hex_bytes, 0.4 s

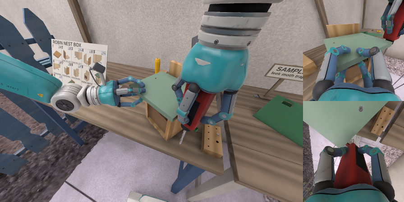R 87 156 142, 0 100 1, 66 1 -75, 34, tips 0 -24 122, 22 0 122, 0 23 122, -26 0 122. L -31 197 265, 99 1 16, 12 -70 -70, 17, tips 0 18 122, 19 0 122, 0 -13 123, -13 0 122. Base. Head 12 42. Camera 1244, 0 67 74, 100 0 0

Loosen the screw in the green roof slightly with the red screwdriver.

7FB7A4805800800800D87800800800800800800800800800800800800800800800800800800FB9800800800800800800800800800800800800800800800800800
